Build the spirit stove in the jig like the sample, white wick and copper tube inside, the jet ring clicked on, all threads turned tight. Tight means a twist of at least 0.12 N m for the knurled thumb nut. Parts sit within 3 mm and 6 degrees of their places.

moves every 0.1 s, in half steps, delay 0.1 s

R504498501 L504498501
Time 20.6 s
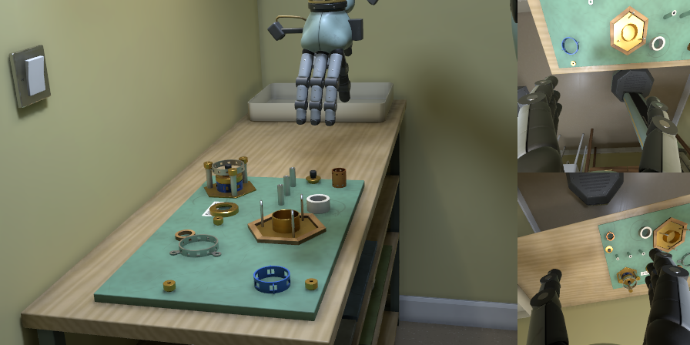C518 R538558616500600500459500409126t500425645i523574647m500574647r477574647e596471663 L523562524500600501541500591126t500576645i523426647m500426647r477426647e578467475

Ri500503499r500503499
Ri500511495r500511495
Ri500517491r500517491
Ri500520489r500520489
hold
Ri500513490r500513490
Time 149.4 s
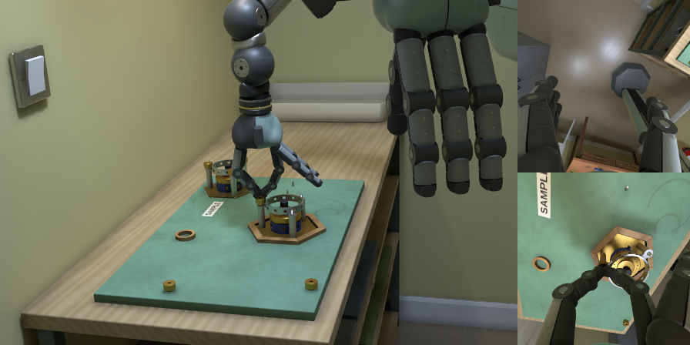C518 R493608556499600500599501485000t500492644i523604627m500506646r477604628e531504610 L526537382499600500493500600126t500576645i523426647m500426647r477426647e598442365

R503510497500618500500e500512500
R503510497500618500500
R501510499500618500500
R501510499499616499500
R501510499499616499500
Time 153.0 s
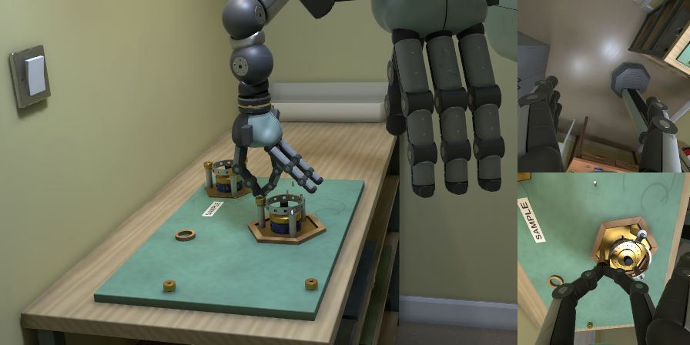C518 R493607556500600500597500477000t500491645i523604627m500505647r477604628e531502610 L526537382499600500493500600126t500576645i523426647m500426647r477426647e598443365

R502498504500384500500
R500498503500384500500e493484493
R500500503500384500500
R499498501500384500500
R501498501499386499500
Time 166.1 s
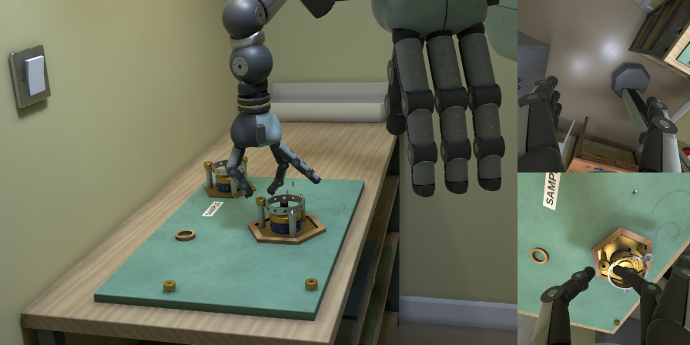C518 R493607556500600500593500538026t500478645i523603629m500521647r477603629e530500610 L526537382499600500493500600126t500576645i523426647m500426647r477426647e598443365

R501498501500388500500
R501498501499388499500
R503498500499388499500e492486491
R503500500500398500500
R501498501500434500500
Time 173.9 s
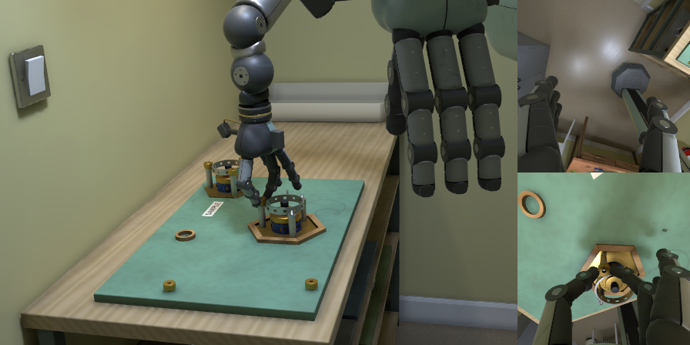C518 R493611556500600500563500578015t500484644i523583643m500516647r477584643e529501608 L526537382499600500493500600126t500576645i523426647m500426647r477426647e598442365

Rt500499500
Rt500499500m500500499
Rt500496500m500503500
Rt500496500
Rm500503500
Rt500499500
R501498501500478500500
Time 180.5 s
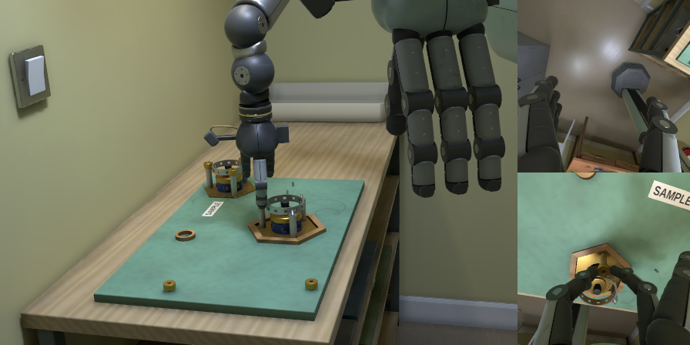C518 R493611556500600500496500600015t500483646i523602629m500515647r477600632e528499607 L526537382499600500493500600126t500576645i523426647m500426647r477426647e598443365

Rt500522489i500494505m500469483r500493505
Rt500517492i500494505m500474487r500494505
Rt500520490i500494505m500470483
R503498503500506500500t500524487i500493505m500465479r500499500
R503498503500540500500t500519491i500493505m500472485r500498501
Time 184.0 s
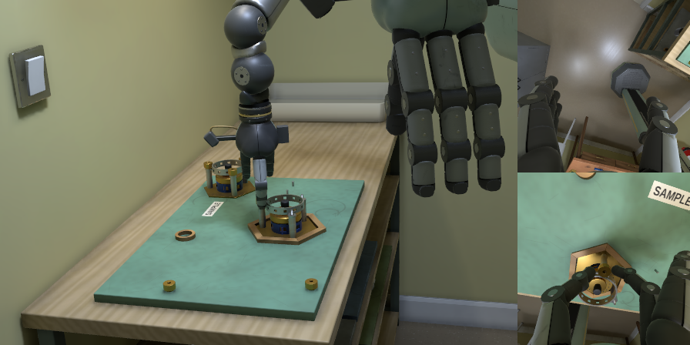C518 R493611556500600500496500600022t500479645i523600631m500519647r477602630e528498607 L526537382499600500493500600126t500576645i523426647m500426647r477426647e598442365

Rt500504500m500495500
Rt500504500m500499500
Rt500505500
Rt500506498i500502498m500488496r500501499
Rt500519491i500499500m500469484r500498501
Rt500529483i500497503m500454469r500495504
Rt500526486i500494504m500460474r500493506
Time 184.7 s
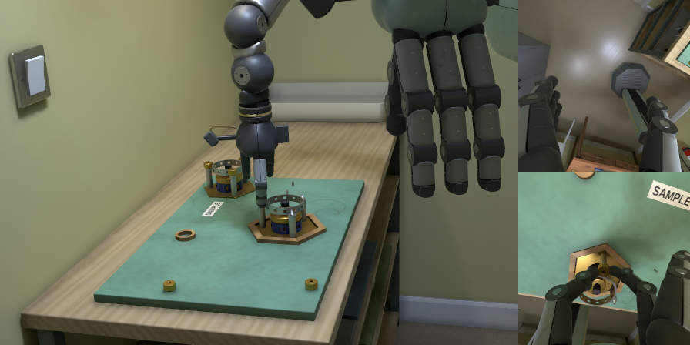C518 R493611556500600500496500600013t500484645i523598634m500515647r477599632e528498607 L526537382499600500493500600126t500576645i523426647m500426647r477426647e598442365

Rt500520490i500493505m500468482r500493506
R503498500500506500500t500516493i500493505m500473487r500494504
R503498500499540501500t500519491i500493504m500468483
R503498500499578501500t500516493i500493504m500473486
R503498500500594500500t500519491m500468482
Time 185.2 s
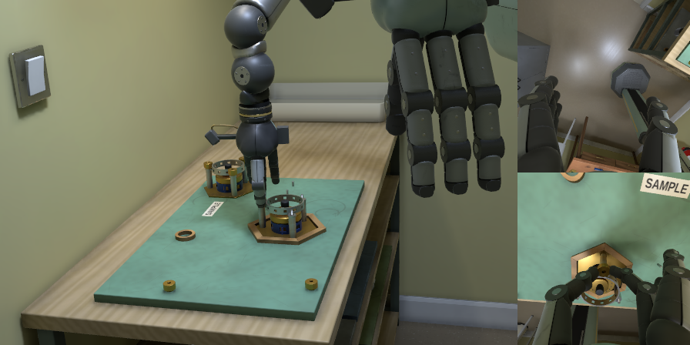C518 R494611556500600500516500599013t500484644i523588640m500514647r477586642e528499608 L526537382499600500493500600126t500576645i523426647m500426647r477426647e598442365

R499498501501590501500t500523488i500494503m500465478e500510500
R497500503501558501500t500526486m500461475
R497498503499522501500t500529483i500495502m500458470
Rt500532481i500496502m500454466
hold
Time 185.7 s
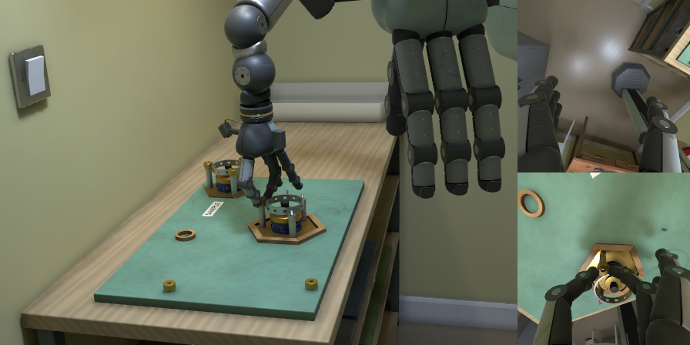C518 R494611556500600500563500578012t500484644i523580644m500513646r477584643e529501609 L526537381499600500493500600126t500576645i523426647m500426647r477426647e598442365

Rt500525487m500463477r500503498
Rt500509496i500501500m500486494r500501499
Rt500499500i500501499m500500501r500501500
Ri500501499m500501500
R501500501500502500500t500499500r500502499
R501500501m500500499
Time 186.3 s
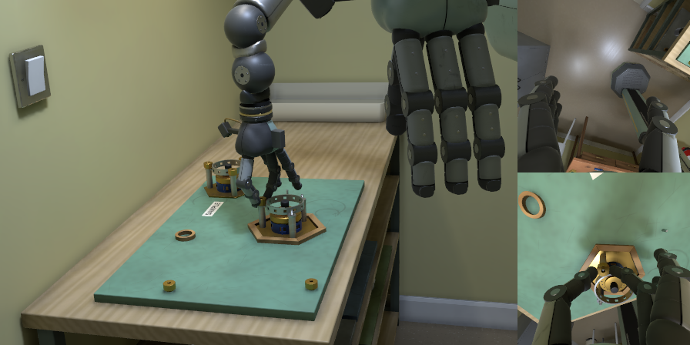C518 R494611556500600500563500578016t500482645i523579644m500516647r477584643e529501609 L526537382499600500493500600126t500576645i523426647m500426647r477426647e598442365

Rt500497500i500505498m500503500r500504498
Rt500496500m500505500
Rt500496500m500505500
Rt500498500m500505500
R503498500500494500500t500501500
R503498500500460500500
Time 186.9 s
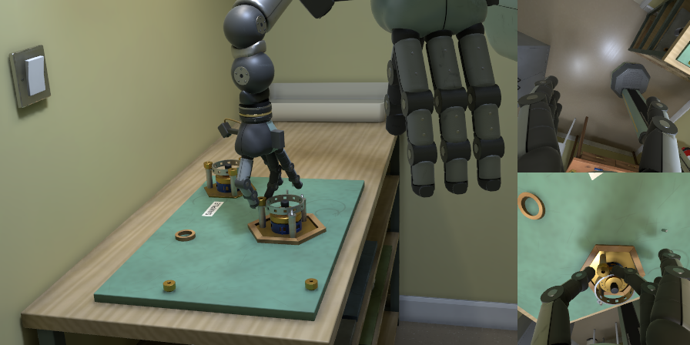C518 R494611556500600500563500578025t500478645i523584642m500521646r477586642e529501609 L526537382499600500493500600126t500576645i523426647m500426647r477426647e598442365

R503498500500422500500
R500498500500406500500t500500499i500507496m500499500r500507495e490484494
R500500500500410500500t500499500i500512492r500509494
R501498501500444500500i500512492r500514490
R503498500499478501500i500510492
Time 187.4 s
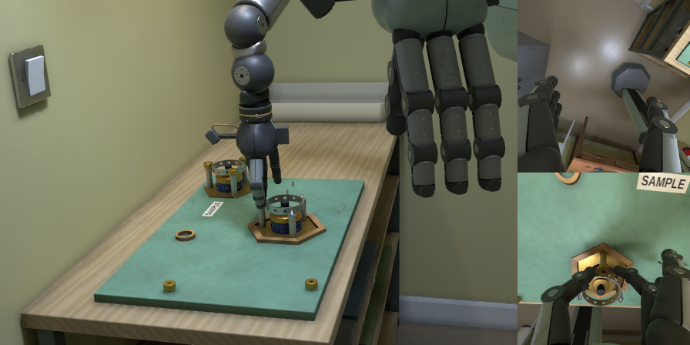C518 R494611556500600500505500600025t500479644i523590639m500522646r477589640e528499607 L526537382499600500493500600126t500576645i523426647m500426647r477426647e598443365

Rt500499501i500507494
hold
Rt500500501i500505496m500499500r500505495
Rt500504500m500496500
R501500501t500505500
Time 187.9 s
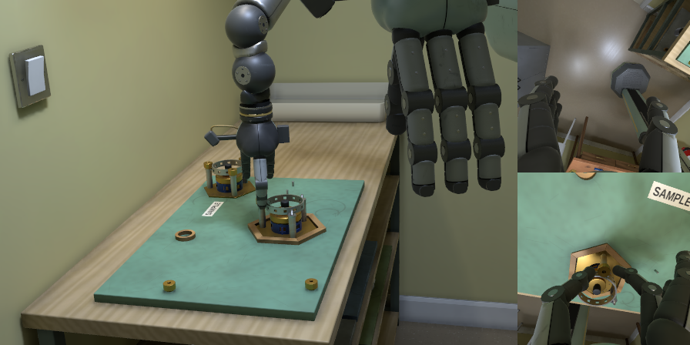C518 R493611556499600500496500600025t500478645i523602630m500521646r477598633e528498608 L526537382499600500493500600126t500576645i523426647m500426647r477426647e598443365

Rt500505500m500496500
Rt500505500m500496500
Rt500505500m500495500
Rt500506498i500499501m500492497
Rt500518492i500497503m500474487r500502499
Rt500521490i500494505m500470484r500498502
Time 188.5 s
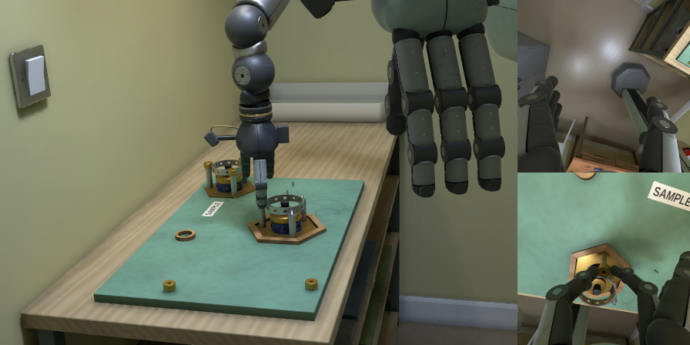C518 R493611556499600500496500600016t500483646i523603629m500516647r477598633e528499608 L526537382499600500493500600126t500576645i523426647m500426647r477426647e598443365

Rt500516492i500493506m500477489r500495504
R501498501500506500500t500517492i500493506m500476489r500493505
R504498501500540500500t500517493i500494505r500493505
R504498501500578500500i500493505
R501498501500594500500t500520491m500471485r500494504e500510500
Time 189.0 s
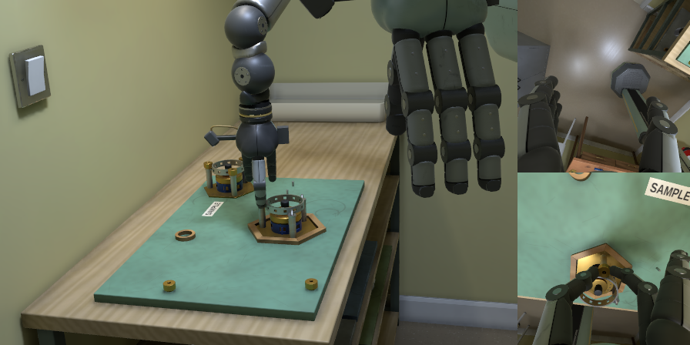C518 R494611556500600500516500599014t500484645i523594637m500515646r477591638e529500608 L526537382499600500493500600126t500576645i523426647m500426647r477426647e598443365

R499496501500592500500t500524488i500496503m500467481
R497498503500558500500t500527486i500497502m500463478
R500498503500522500500t500526486i500496502m500464478r500497501
R500498503t500526486i500499501m500463478
Rt500529483i500499501m500459473r500498501
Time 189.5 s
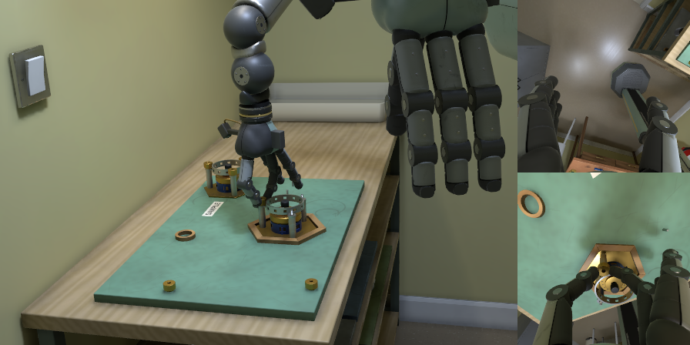C518 R494611556500600500563500577012t500484645i523588641m500515646r477586642e529501609 L526537382499600500493500600126t500576645i523426647m500426647r477426647e598442365

Rt500524488i500498501m500466480r500498501
Rt500508497i500498501m500487495r500500501
Rt500499500i500501499m500500501r500501500
Ri500504498m500501500
Rt500499500i500506496r500501499
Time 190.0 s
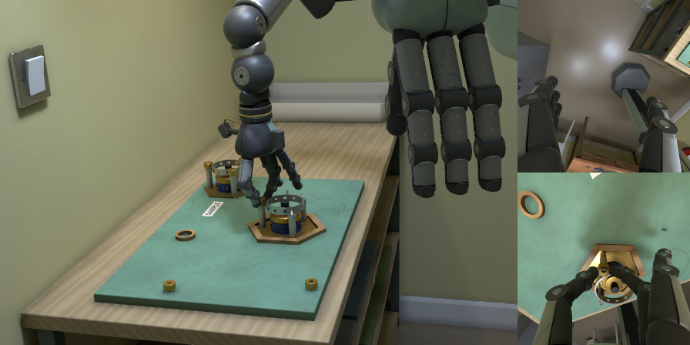C518 R494611556500600500563500577014t500483645i523583644m500515646r477585642e529501609 L526537381499600500493500600126t500576645i523426647m500426647r477426647e598442365

Ri500504497m500501499r500502498
Rt500498500i500501499m500502500r500502499
Rt500496500m500504500r500503498
Rm500504500
hold
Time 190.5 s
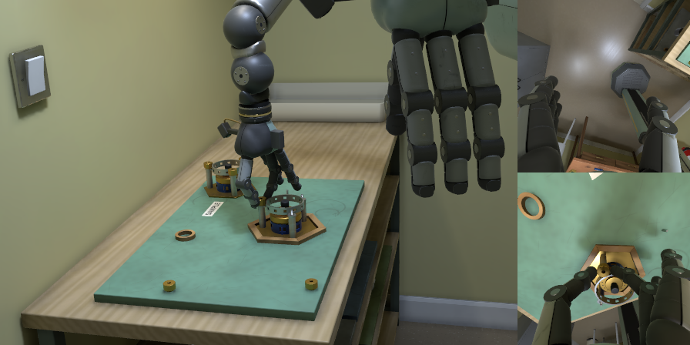C518 R493611556500600500564500577021t500480645i523587641m500519646r477583644e529501609 L526537382499600500493500600126t500576645i523426647m500426647r477426647e598442365

R503498500500492500500t500499500m500503500
R503498500500460500500
R501498501500424500500t500501500m500500499
R500498500499406501500t500500499i500506496m500499500r500510494e494482495
R500498500499408501500i500511492r500519487
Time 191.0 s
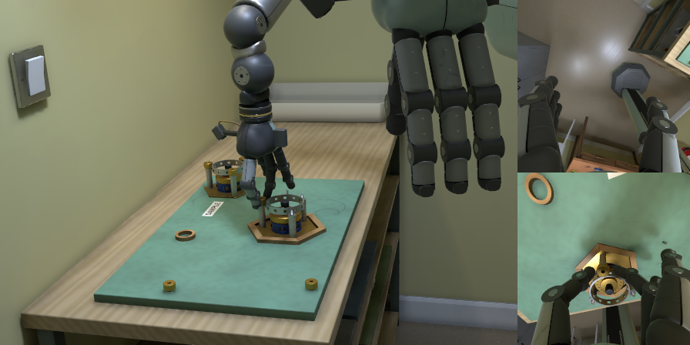C518 R494611557500600500539500592026t500478645i523587641m500522646r477581645e529501608 L526537382499600500493500600126t500576645i523426647m500426647r477426647e598442365

R501498501500444500500t500499500i500511492r500517488
R503498500500480500500i500510492r500510493
Ri500507494r500504497
Rr500504497
Rt500501500i500503497r500505495
